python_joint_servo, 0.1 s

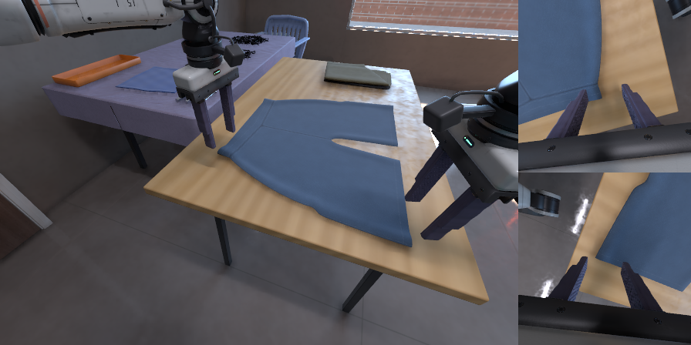R joints 130 45 -118 112 -69 80 -37, 428 -207 90, 9 -1 -100, 99 11 9, 62. L joints 117 27 -116 68 -64 83 -78, 582 196 98, 8 -3 -100, -91 40 -8, 62. Torso joints 193. Base. Head 11 42. Camera 152 16 388, 73 14 -67, 19 -98 0
right.servo_j([2.266, 0.793, -2.057, 1.955, -1.199, 1.404, -0.650])
right.gripper.move(0.062)
left.servo_j([2.048, 0.463, -2.030, 1.195, -1.118, 1.446, -1.353])
left.gripper.move(0.062)
torso.move(0.193)
base.move(0.000, 0.000, 0.000)
head.move(0.196, 0.736)

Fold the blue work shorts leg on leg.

right.servo_j([2.247, 0.788, -2.078, 1.965, -1.228, 1.368, -0.525])
right.gripper.move(0.059)
left.servo_j([2.002, 0.435, -2.042, 1.123, -1.130, 1.413, -1.300])
left.gripper.move(0.058)
